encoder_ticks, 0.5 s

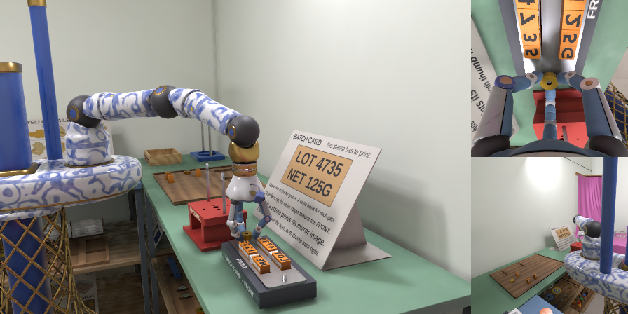R joints 41 81 -52 39 54 75 138, 414 -539 57, 0 0 -100, -87 50 0, 23, tips 0 -20 145, 14 12 146, -16 11 145. Torso joints 579. Base. Camera 96 -1410 422, 32 93 -18, 94 -33 -3
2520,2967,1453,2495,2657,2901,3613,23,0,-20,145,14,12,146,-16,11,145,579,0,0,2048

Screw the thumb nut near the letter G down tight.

2522,2967,1453,2489,2657,2901,3611,28,0,-23,145,17,13,145,-18,11,144,579,0,0,2048
